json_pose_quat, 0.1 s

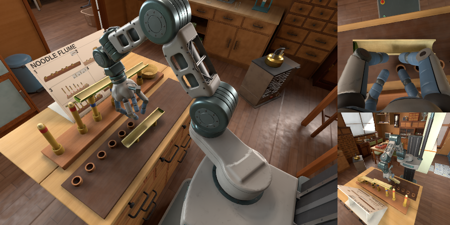R 515 -65 112, -38 -2 -92, 73 61 -32, 37, tips 0 -28 157, 28 0 157, 0 28 157, -28 0 157. Base. Camera 153 318 694, 31 -59 -74, -85 -53 6
{"arm": {"position": [0.515, -0.065, 0.112], "rotation": [0.170, -0.431, -0.881, 0.096], "gripper": 0.037, "thumb": [0.000, -0.028, 0.157], "index": [0.028, 0.000, 0.157], "middle": [0.000, 0.028, 0.157], "ring": [-0.028, 0.000, 0.157]}, "base": [0.000, 0.000, 0.000]}

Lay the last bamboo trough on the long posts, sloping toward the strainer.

{"arm": {"position": [0.514, -0.065, 0.111], "rotation": [0.169, -0.432, -0.881, 0.096], "gripper": 0.036, "middle": [0.000, 0.027, 0.157]}}
